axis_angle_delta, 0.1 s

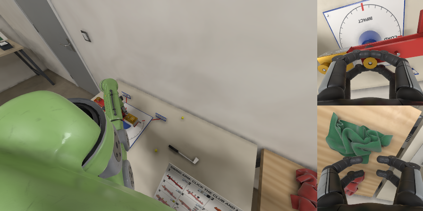R 227 -644 195, 0 0 -100, -31 95 0, 28, tips 18 -22 130, 18 22 130, -18 22 130, -18 -22 130. L 359 508 162, -1 0 -100, 25 97 0, 0, tips 19 5 130, 18 -5 131, -18 -4 131, -18 5 131. Base. Camera 96 37 849, 52 31 -79, 51 -86 0

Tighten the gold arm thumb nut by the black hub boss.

right gripper: 2.8; thumb: 0.0 0.0 0.0; index: 0.0 0.1 0.0; middle: 0.0 0.0 0.0; ring: 0.0 0.0 0.0
left position: 0.0 0.0 0.2; rotation: 0.00 0.01 -1.00 10.0; thumb: 0.0 -0.8 -0.6; index: 0.0 1.5 -1.0; middle: 0.0 1.5 -1.0; ring: 0.0 -1.4 -0.9
base: 0.0 0.0 0.0
